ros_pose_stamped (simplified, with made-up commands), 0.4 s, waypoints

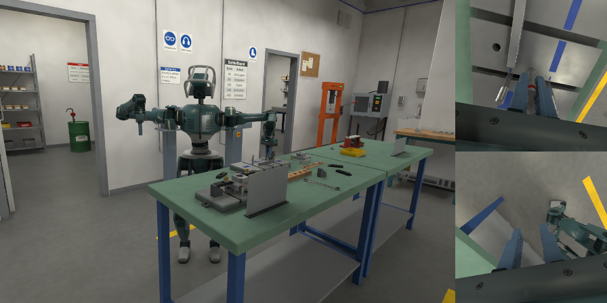R 317 -362 223, 0 0 -100, -97 -24 0, 26. L 264 467 79, 0 1 -100, -79 -61 -1, 11. Base. Camera 1966 80 502, -97 6 -23, 6 100 3
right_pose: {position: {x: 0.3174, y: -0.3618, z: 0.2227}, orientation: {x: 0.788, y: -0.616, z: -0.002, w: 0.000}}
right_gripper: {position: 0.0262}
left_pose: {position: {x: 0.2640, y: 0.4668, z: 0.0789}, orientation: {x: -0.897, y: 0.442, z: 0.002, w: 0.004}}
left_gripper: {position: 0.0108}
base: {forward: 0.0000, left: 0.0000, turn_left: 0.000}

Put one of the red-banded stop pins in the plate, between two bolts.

right_pose: {position: {x: 0.3174, y: -0.3619, z: 0.2226}, orientation: {x: 0.788, y: -0.616, z: -0.003, w: 0.000}}
left_pose: {position: {x: 0.2639, y: 0.4667, z: 0.0677}, orientation: {x: -0.897, y: 0.442, z: 0.002, w: 0.004}}
left_gripper: {position: 0.0000}
